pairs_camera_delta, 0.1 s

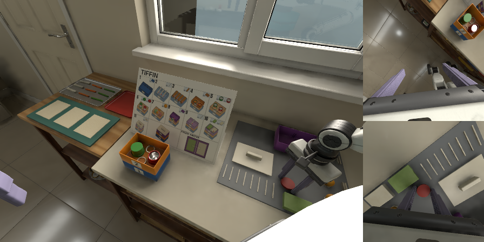R 385 220 582, 0 72 70, -34 -65 67, 49. L -348 151 262, 0 72 70, 91 -28 29, 128. Base. Head -24 44. Camera 585, 0 -72 -70

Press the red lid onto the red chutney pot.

R: position x=+0 y=+0 z=+0 grip=-16 | L: position x=+0 y=+0 z=+0 | base forward=+0 left=+0 turn_left=+0.0 | head pan=+0.1 tilt=+0.0
